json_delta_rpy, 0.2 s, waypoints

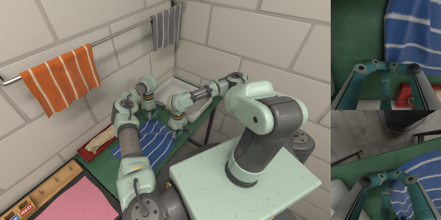R 434 -67 849, 0 -3 -100, 33 94 -2, 4, tips 0 -2 146, 8 10 146, -14 7 143. L 605 20 850, -10 4 -99, -91 40 11, 0, tips 0 9 143, 7 -3 142, -7 -4 142. Base. Camera -64 210 1625, 64 -27 -72, -42 -91 -3

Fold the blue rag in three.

{"right": {"position": {"x": 0.1, "y": 1.4, "z": 7.6}, "rotation": {"roll": 0.0, "pitch": 0.6, "yaw": 0.1}, "grip": 0.24, "thumb": {"thumb_x": 0.0, "thumb_y": 29.6, "thumb_z": -24.4}, "index": {"index_x": -35.4, "index_y": -25.5, "index_z": -35.1}, "middle": {"middle_x": 29.1, "middle_y": -15.8, "middle_z": -22.7}}, "left": {"position": {"x": 0.6, "y": 2.0, "z": 8.0}, "rotation": {"roll": 0.2, "pitch": 0.2, "yaw": 0.9}, "grip": 0.19, "thumb": {"thumb_x": 0.0, "thumb_y": -23.9, "thumb_z": -16.5}, "index": {"index_x": -28.1, "index_y": 15.4, "index_z": -25.7}, "middle": {"middle_x": 28.5, "middle_y": 15.9, "middle_z": -25.8}}, "base": {"forward": 0.0, "left": -0.1, "turn_left": 0.0}}
